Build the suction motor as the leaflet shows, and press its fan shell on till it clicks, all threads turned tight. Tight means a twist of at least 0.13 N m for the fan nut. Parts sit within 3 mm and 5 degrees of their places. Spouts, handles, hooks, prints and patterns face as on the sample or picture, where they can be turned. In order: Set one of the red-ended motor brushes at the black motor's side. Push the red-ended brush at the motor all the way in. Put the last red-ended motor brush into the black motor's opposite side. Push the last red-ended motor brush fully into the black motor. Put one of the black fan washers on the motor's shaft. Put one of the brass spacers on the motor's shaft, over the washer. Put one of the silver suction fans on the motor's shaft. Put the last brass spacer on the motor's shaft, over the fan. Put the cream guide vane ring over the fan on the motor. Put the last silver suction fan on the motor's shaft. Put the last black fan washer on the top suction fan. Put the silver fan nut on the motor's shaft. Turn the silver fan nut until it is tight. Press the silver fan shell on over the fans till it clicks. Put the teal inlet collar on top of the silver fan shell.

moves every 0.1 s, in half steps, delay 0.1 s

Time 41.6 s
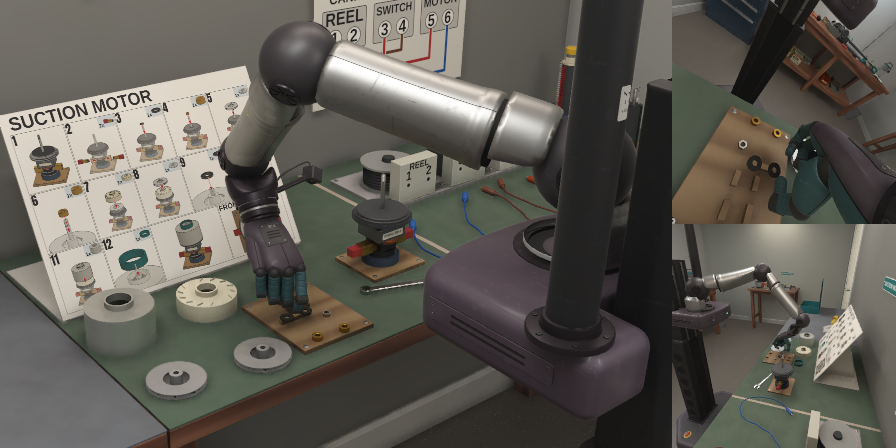C525 R480689587500600500545500411018t517524606i517570607m506544574r490541566l479539559e487582546

R503528500
R503526500
R503524500
R503520500
hold
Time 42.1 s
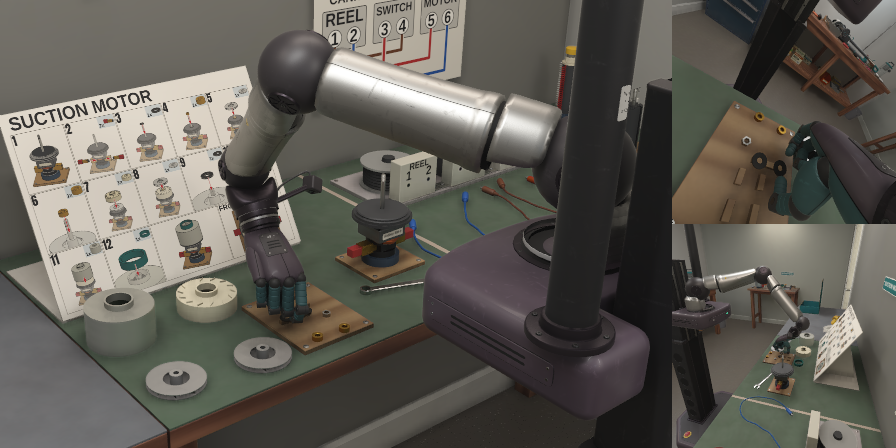C525 R481694587500600500545500411018t517524606i517570607m506544574r490541566l479539559e487586547

hold
R503502500
Rt501505500i501495500
hold
Ri500495500
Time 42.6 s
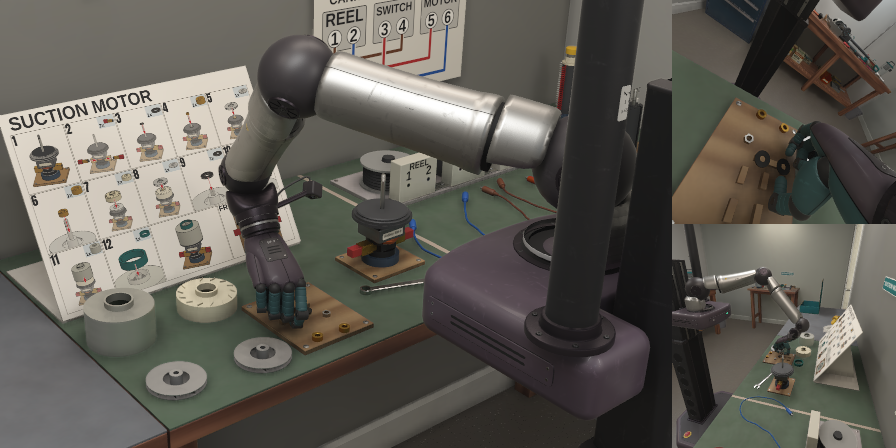C525 R481695587500600500545500411017t517525606i517569608m506544574r490541566l479539559e487587547

Ri500495500
Rt500501500i500495500
Rt500502500i501495500
Rt500501500i500499500
Rt500501499i500498499m500500499r500500499
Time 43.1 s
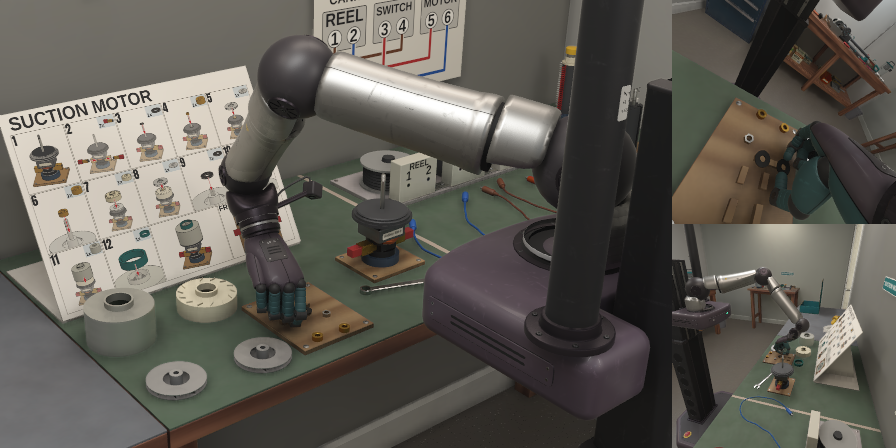C525 R481695587500600500545500411009t518529606i518562608m506543574r490541566l479539559e487587547

Rt500503498i500497498m500500497r500500497l500500497
hold
Rt500503499i501495498m500500497r500500497
Rm500500497r500500497l501500498
Rm500500497l501501498
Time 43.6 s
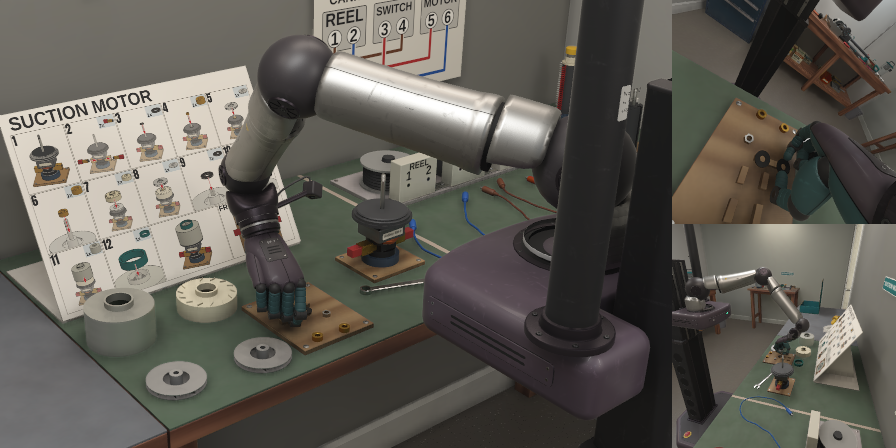C525 R481695587500600500545500411008t518530606i518562608m506544571r490541563l479539557e487587547

Rm500500497r500500497l500501498
hold
R503496500m500500497r500501497l500501498
R503476500502506501500
R503450502502516501500
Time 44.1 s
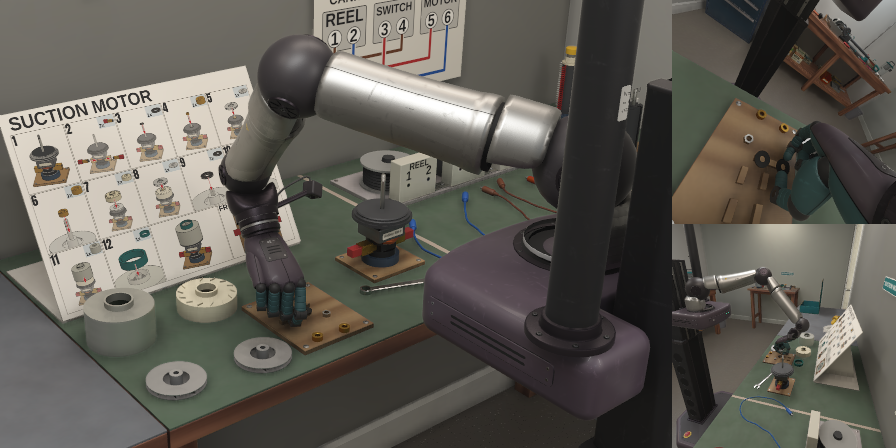C525 R481695587500600500545500411007t518530607i518562608m506544566r490541559l479541553e487587547

R508416509502528501500t500503498m500501498r500501499l500500499
R515390520499540502500
R531380542499548502500
R546384561499554502500
R563402585498556499500
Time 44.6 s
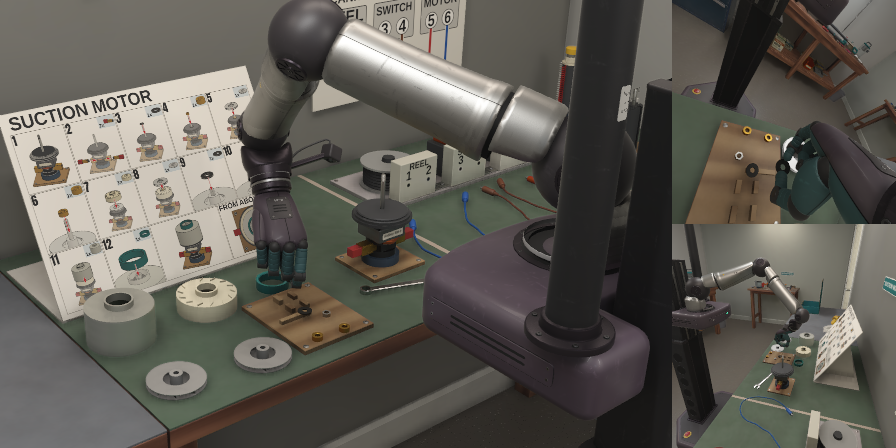C525 R483678591499600501524501403008t518530607i518562608m506545564r490542557l478541552e490575548

R572420599498554499500
R579434610500552500500
R582444615500550500500
R585448615500550500500
R585450615500548500500
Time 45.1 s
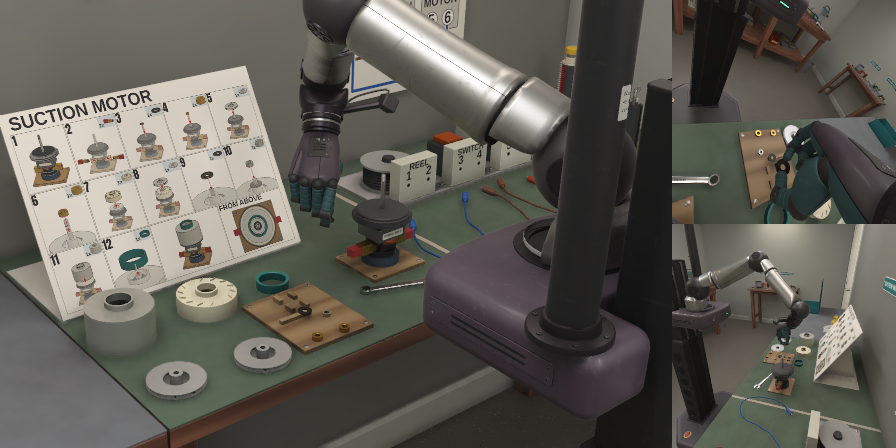C525 R497663611500600500488500401008t518530607i518562608m506545564r490542557l478541552e500568561

R584450617500548500500
R584450617502548501500
R582456613502548501500
R577466603502546501500
R556492574500540500500
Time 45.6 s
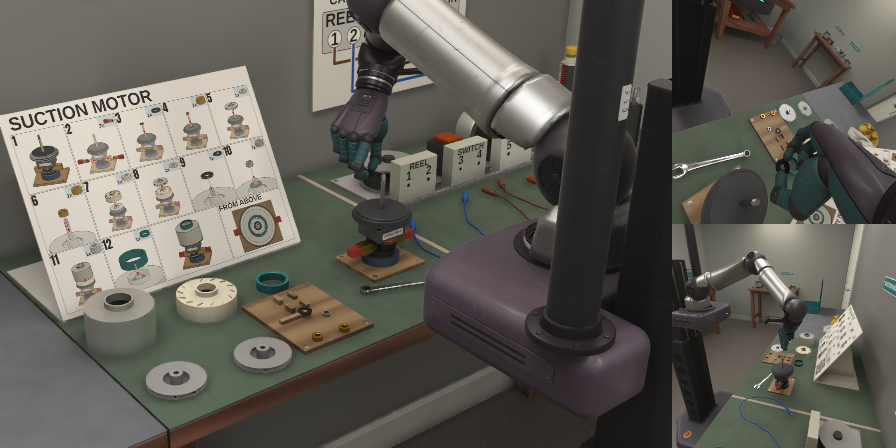C525 R513653634500600500456500410008t518530607i518562608m506545564r490542557l478541552e513569578

R534518544500530500500
R514524518
R506518505
hold
hold
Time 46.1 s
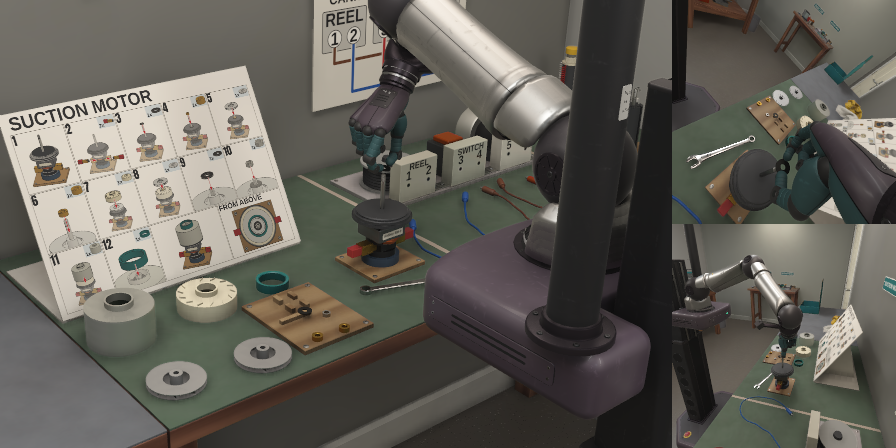C525 R518656642500600500442500419008t518530607i518562608m506545564r490542557l478541552e520573585

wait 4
R500498497
hold
hold
R498502496499500492500
R497506498496500482500
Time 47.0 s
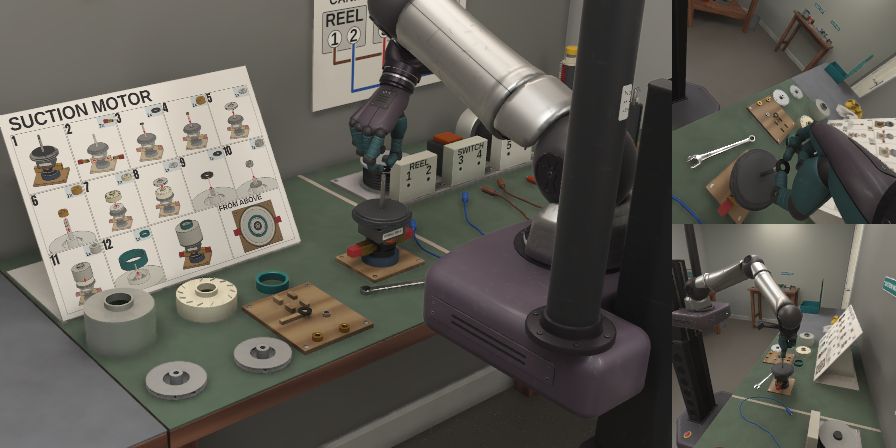C525 R518656642500600500442500419008t518531607i518561608m506545564r490542557l478541552e520572585

R495510496494500478500
R497510498494502478500
R498512499
R500510497
R501508498500500497500
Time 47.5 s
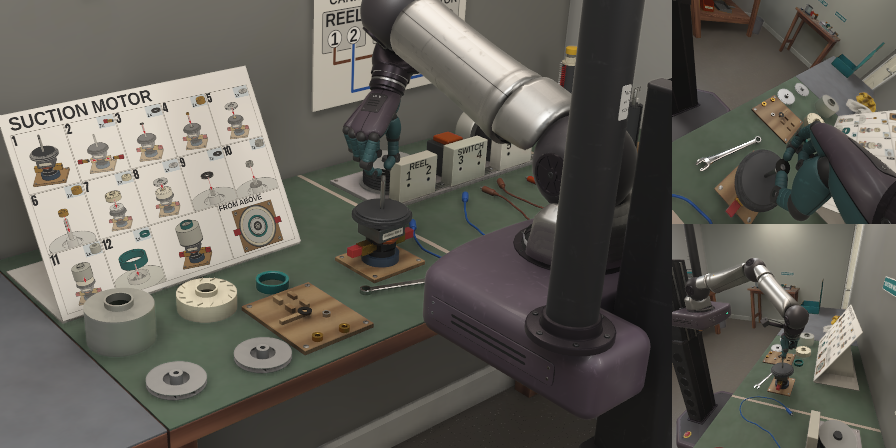C525 R518657641512599497442505419008t518531607i518561608m506545564r490542557l478541552e518576585

hold
hold
hold
R501498498
R501492498
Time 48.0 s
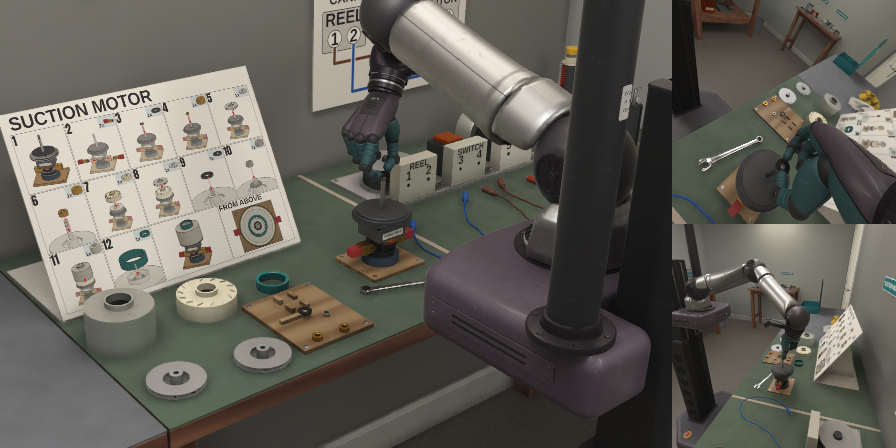C525 R518658641513599497442506419008t518531606i518562608m506545564r490542557l478541552e518577585

R501488498
R501484498
hold
hold
hold
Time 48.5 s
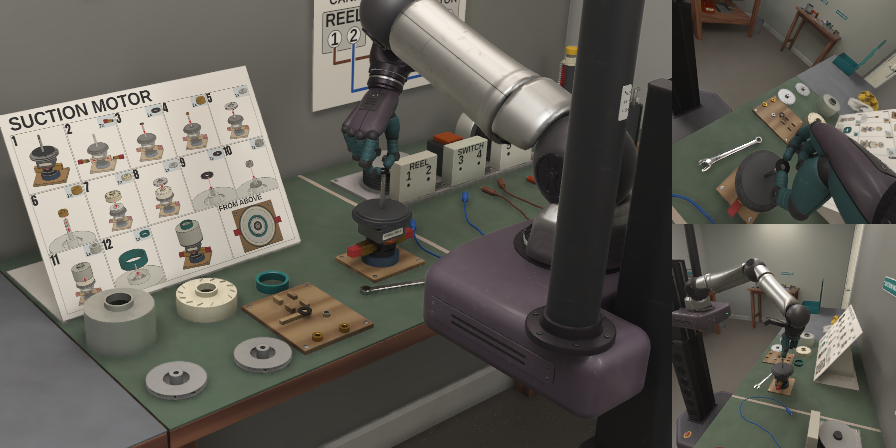C525 R518656641513599497442506419007t518531607i518562608m506545564r490542557l478541552e518576585

hold
R504502501496500502500
R507508501495500503500
R507512501495500503500
R504514501
hold
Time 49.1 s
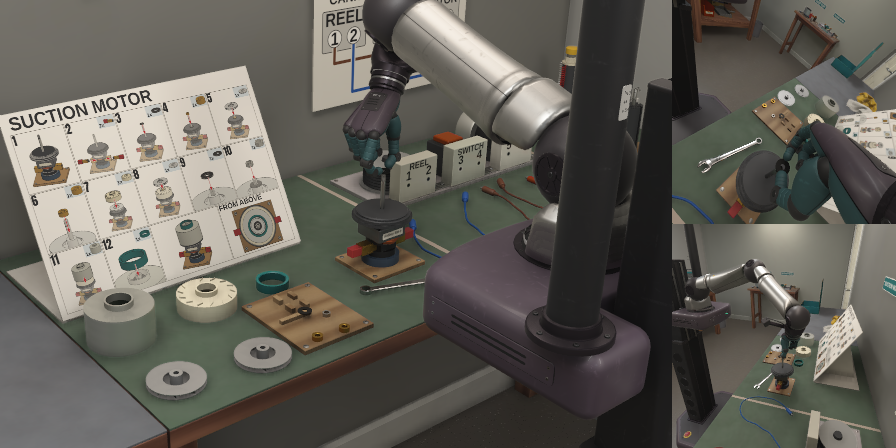C525 R518657641512599495442503419007t518531607i518562608m506545564r490542557l478541552e519577586

R501504498
hold
hold
R501514498
R501528498
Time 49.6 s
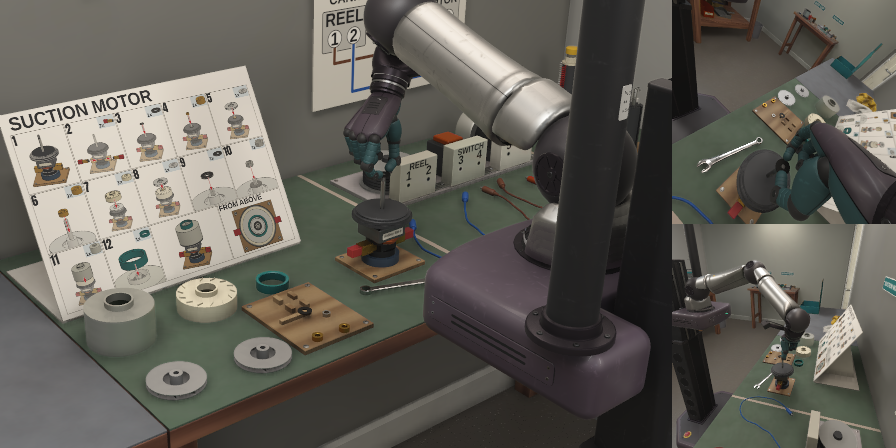C525 R518658641512599494442502419007t518531607i518562608m506545564r490542557l478541552e519578587

R501544498
R501550498
R501554498
R501554498i500496499
R501548498
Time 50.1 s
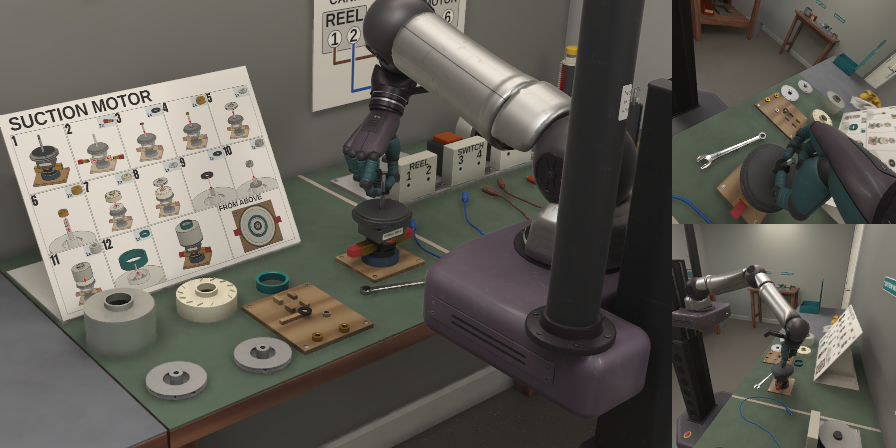C525 R518667642512599494442502419007t518531607i518562608m506545564r490542557l478541552e519582588

R500538497i501497499
Rt500501499i501499499
R501510498500500500500t500499500i500501499
Rt500496500i500503499
Rt500494500i499505500
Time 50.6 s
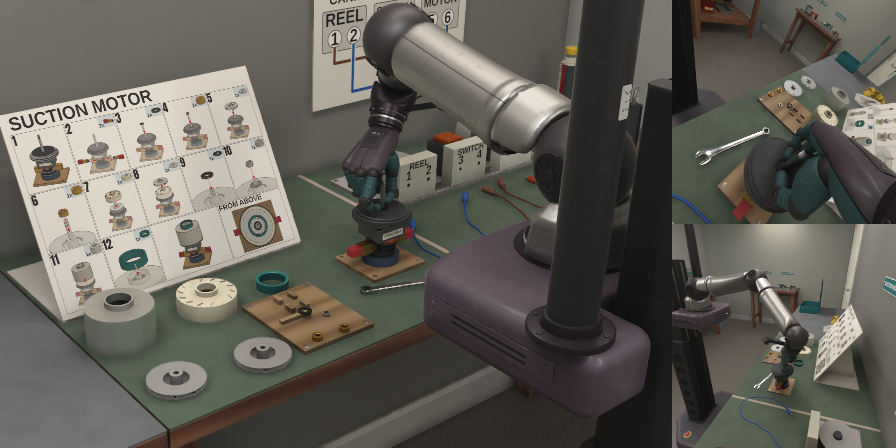C525 R518673642512599494442502419008t518530606i518562608m506545564r490542557l478541552e519586589

Rt499494501i499507500m500499505r500499504l500499503
Rt499497500i499506500m500500506
Ri499505501m500500506
Ri499503501m500500505r500500502l501498503
Rm500499504r500500502l501498503
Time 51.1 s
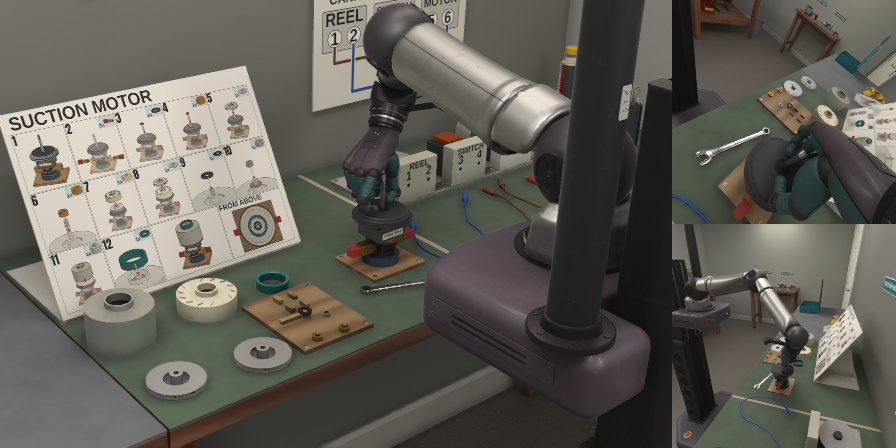C525 R518673642512599494442502419018t517524606i517570607m506544570r490541561l478540555e519587589

hold
Rr500500502l500500502
Rm500500501r499500502
hold
Rr500500502l500501501
hold
Rr500499501
R501498498
R501478498500502500500i500501501
R500452497500504500500t500501500i500499500
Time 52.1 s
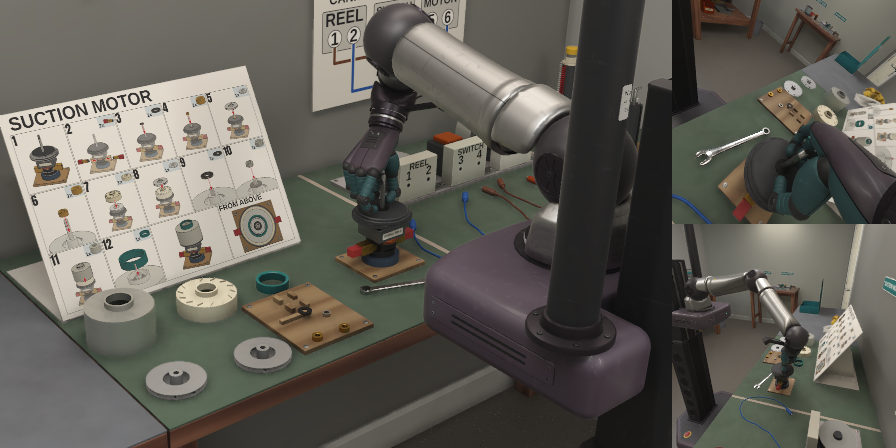C525 R518673642512599494442502419018t517524606i517570607m506543574r490540566l478539559e519587589

R501414496500506500500t500503499i501497499m500500499r500500499l501500499
R497392488502512501500t500504499i501495498m500500497r500500497l501500497
R486408456502528504500t500501500i500499500m500501500r501500500l501500500
R473442421502544504500t500502500i500498500m500500499r500500499l500500499
R461490391503556505500t500498500i500500501m500500502r500500502l500500502
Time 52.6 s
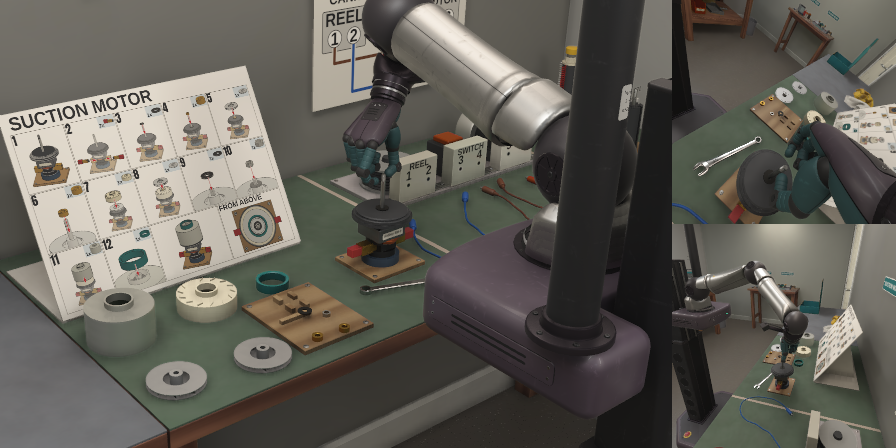C525 R518659640511599494437502423013t517527606i518567607m506543572r490540564l479539558e518576585

R455522376503562505500t500501499i500497499m500500499r500500499l500501500
R453544369505562504500t500499500i500499500m500500501r500500501l500500501
R454552367505564504500t500500501i500500501m500500501l500500501
R454554367505564504500i500501501
R454554367505564504500
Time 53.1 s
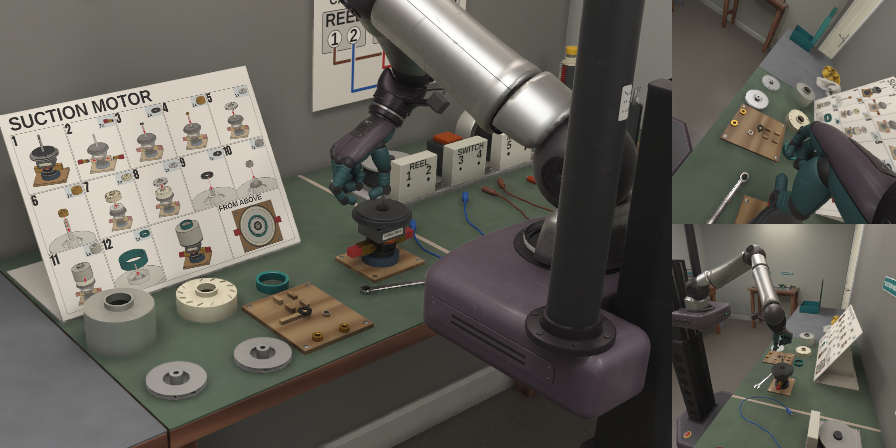C525 R509661620505600494414501450013t517527606i517566607m506543573r490540565l479539559e509561567

R454554367506564502500
R454554367506564502500e468470404
R457556367504564501500e465480402
R459558371506562499500e464492400
R467570390506558499500e457518416
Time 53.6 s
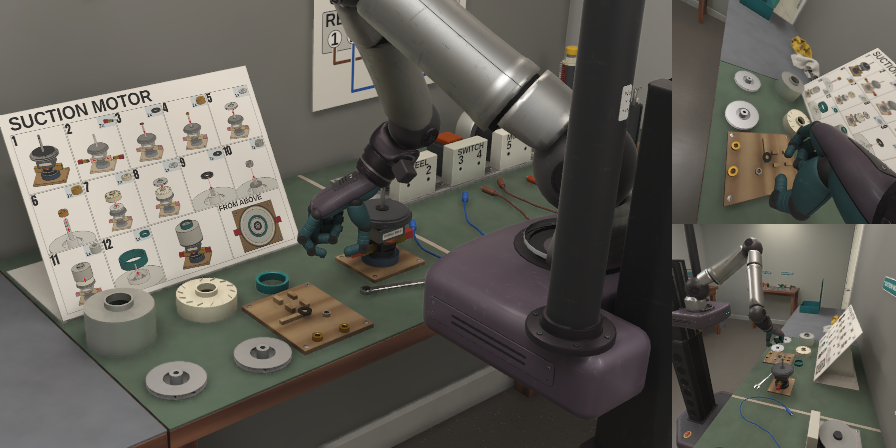C525 R499672594500600496400500491013t517527607i517567608m506543574r490540566l479539560e502553549

R476580417506554499500e451544433
R488582450506542499500
R497572475503530500500
R502548491
R502524497502508501500
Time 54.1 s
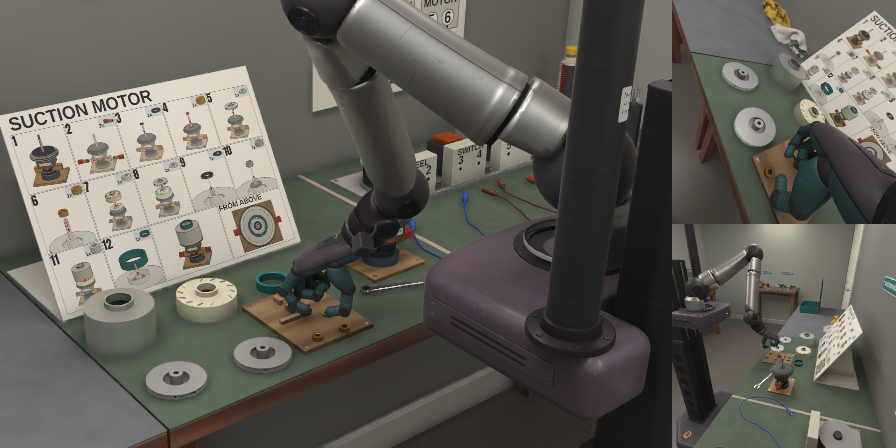C525 R493688576500600500404501529013t517527607i517567608m506543574r490540566l479539560e493560537

hold
hold
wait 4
R502500501
hold
hold
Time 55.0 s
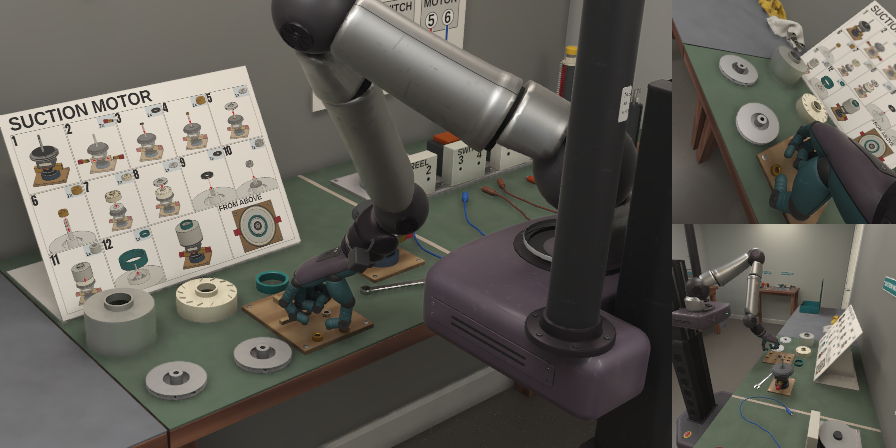C525 R493691575500600500405500532013t517527607i517567608m506543574r490540566l479539560e492564537

hold
R504512501
R504526501
R504534501
R503530500
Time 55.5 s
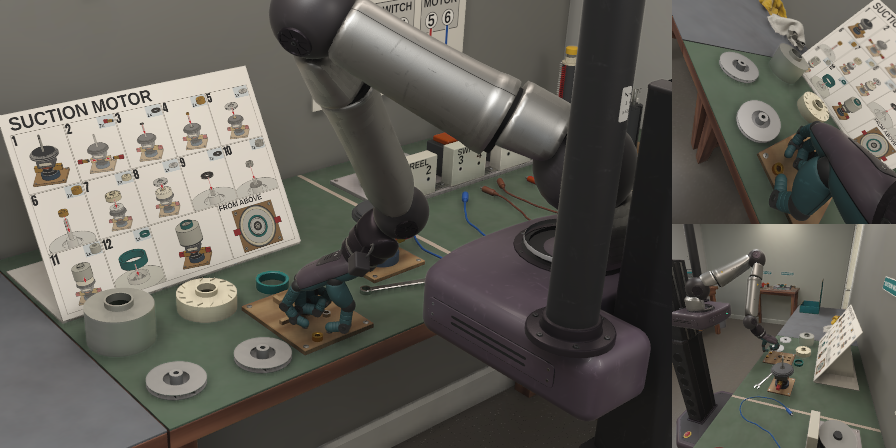C525 R493693576500600500405500532013t517527607i517567608m506543574r490540566l479539560e491565537

R503520500500502500500
hold
hold
Rt500505500i500495500
hold
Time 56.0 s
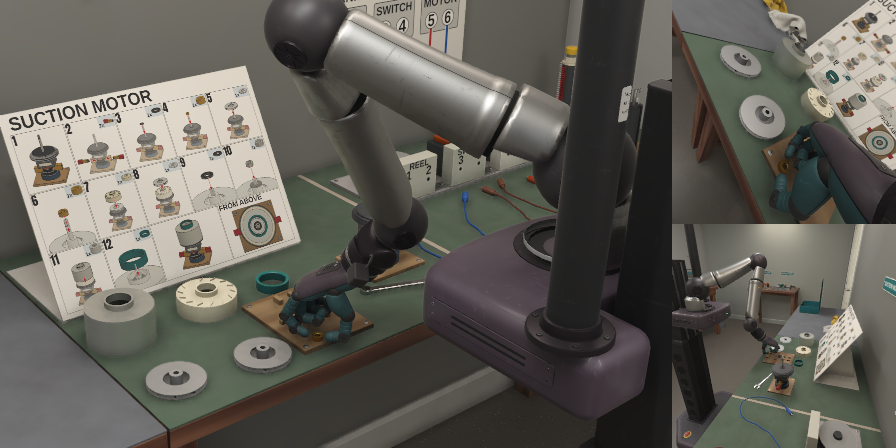C525 R493697576500600500406500533013t517527607i518567608m506543574r490540566l479539560e489569539

Ri500495500
Ri500495500
Rt500501500i500495500
Rt500502500i500495500
Rt500499499i500499499
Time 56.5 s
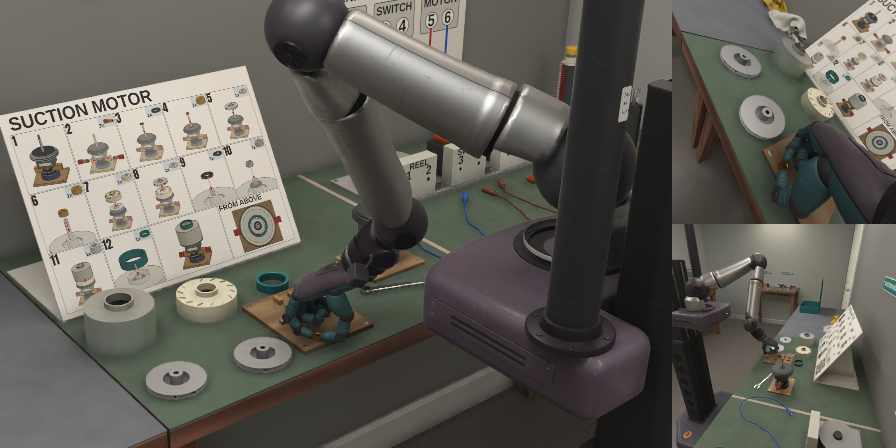C525 R493697576500600500406500533005t517532607i518560608m506543574r490540566l479539560e489569539

Rt501502498i501498498m500500497r500501498l500500498
Rr500500497l501500497
R503500500t501504498i501497499m500500497
Rt500503499i500496499m500500497r500500497l501501497
Rm500500497r500500497
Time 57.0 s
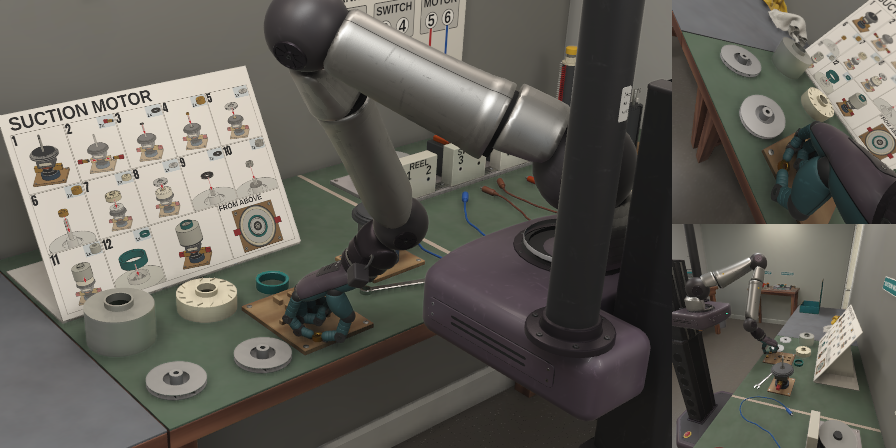C525 R493697576500600500406500533004t518533606i519559607m506543571r490540563l479539557e489570539

Rm500500497l500500498
Rm500500497r500500497l500500498
hold
R502496501m500501497r500501498l500501498
R502478501500502500500e506478489
